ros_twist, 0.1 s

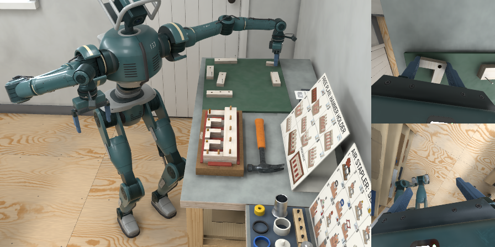R 344 -338 1042, 0 0 -100, 0 -100 0, 110. L 155 817 889, 4 0 -100, 63 -77 3, 62. Base. Camera 1597 -743 1899, -69 45 -56, 56 83 -3

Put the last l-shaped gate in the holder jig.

right_twist: {linear: {x: 0.000, y: 0.000, z: 0.000}, angular: {x: 0.00, y: 0.00, z: 0.00}}
right_gripper: {position: 0.110}
left_twist: {linear: {x: 0.000, y: 0.000, z: 0.059}, angular: {x: 0.00, y: 0.00, z: 0.00}}
left_gripper: {position: 0.053}
cmd_vel: {linear: {x: 0.000, y: 0.000}, angular: {z: 0.00}}
